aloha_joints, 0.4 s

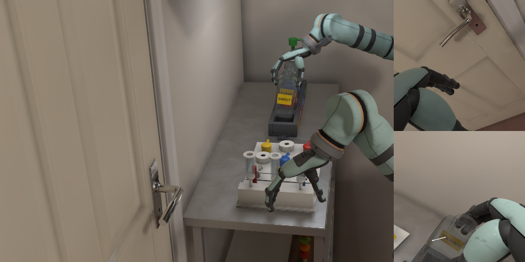R joints -8 44 20 119 77 -77 49, 404 -399 153, 20 39 -90, 96 -26 11, 49, tips 13 9 105, 17 70 105, 3 71 106. L joints 27 27 1 114 65 -126 64, 490 291 191, 0 1 -100, -100 -9 0, 81, tips 13 10 103, 18 -89 104, 3 -89 105. Torso joints 340. Base. Camera 649 1265 828, 2 -90 -44, -100 2 -7
[0.478, 0.478, 0.025, 1.994, 1.141, -2.203, 1.122, 1.00, 0.013, 0.010, 0.103, 0.018, -0.089, 0.104, 0.003, -0.089, 0.105, -0.138, 0.759, 0.349, 2.073, 1.352, -1.338, 0.852, 0.61, 0.013, 0.009, 0.105, 0.017, 0.070, 0.105, 0.003, 0.071, 0.106, 0.340, 0.000, 0.000, 0.000]

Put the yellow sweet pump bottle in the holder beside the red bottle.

[0.478, 0.478, 0.025, 1.994, 1.141, -2.203, 1.122, 1.00, 0.013, 0.010, 0.103, 0.018, -0.089, 0.104, 0.003, -0.089, 0.105, -0.157, 0.744, 0.351, 2.064, 1.349, -1.317, 0.815, 0.43, 0.014, 0.029, 0.102, 0.017, 0.058, 0.104, 0.003, 0.064, 0.105, 0.340, 0.000, 0.000, 0.000]
